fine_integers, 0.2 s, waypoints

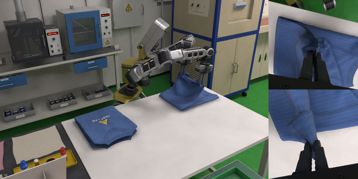R 490 -89 165, -10 -15 -98, 57 80 -18, 8. L 330 22 165, -10 -14 -98, 57 81 -17, 5. Base. Camera 779 -1644 854, -41 80 -43, 90 44 -3
48968,-8922,16485,-9440,-29291,2628,759,32971,2164,16476,-9272,-29378,2603,540,0,0,0

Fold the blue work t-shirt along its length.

50495,-6532,13871,-9248,-29236,3128,667,34507,4631,13901,-9172,-29295,3098,471,-12,2,-1
